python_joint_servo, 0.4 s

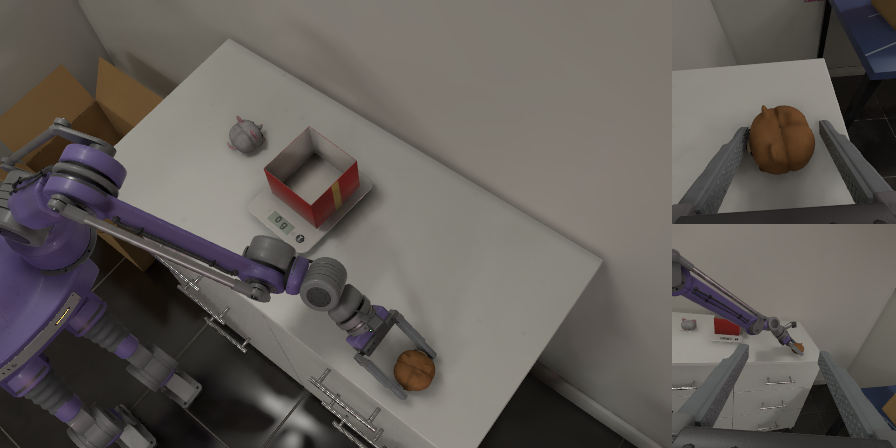R joints 22 -6 87 80 93 74, 409 -95 1205, 28 94 -22, 96 -26 11, 80. L joints 21 39 117 32 35 143, 693 396 844, 78 1 -62, 2 -100 0, 80. Torso joints 252. Camera 857 143 2013, -35 30 -89, 78 62 -9
right.servo_j([0.380, -0.104, 1.522, 1.398, 1.632, 1.288])
right.gripper.move(0.080)
left.servo_j([0.371, 0.685, 2.046, 0.565, 0.611, 2.490])
left.gripper.move(0.080)
torso.move(0.252)

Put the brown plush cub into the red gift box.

left.servo_j([0.369, 0.702, 2.046, 0.561, 0.610, 2.494])
